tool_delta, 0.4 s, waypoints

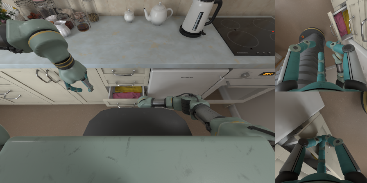R 44 835 359, 0 93 37, -86 19 -47, 0, tips 0 -4 145, 6 3 147, -3 5 146. L -246 404 256, 0 100 0, -1 0 100, 34, tips 0 25 146, 22 -13 146, -21 -13 147. Base. Head 0 60. Camera 1384, 0 87 50, 100 0 0

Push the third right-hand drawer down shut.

R463478514504494500538t500522484i469482472m527481473 L500500500t500500500i501500500m500500500 B500500500
